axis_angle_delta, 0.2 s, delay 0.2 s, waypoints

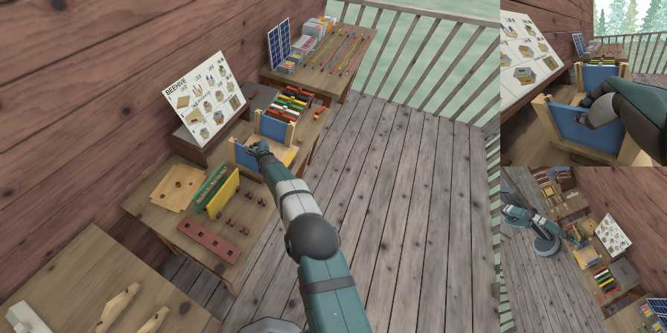R 183 839 158, -41 60 -69, 81 59 3, 3, tips 15 37 124, 21 54 126, 5 55 125. Base. Head 70 53. Camera -34 243 873, 21 57 -80, 94 -35 0

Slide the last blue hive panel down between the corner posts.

position: 0.0 0.0 0.0; rotation: -0.89 -0.46 -0.03 0.5; gripper: 0.7; thumb: 0.0 -0.4 0.0; index: -0.1 0.3 0.0; middle: 0.0 0.3 0.0
base: 0.0 0.0 0.0
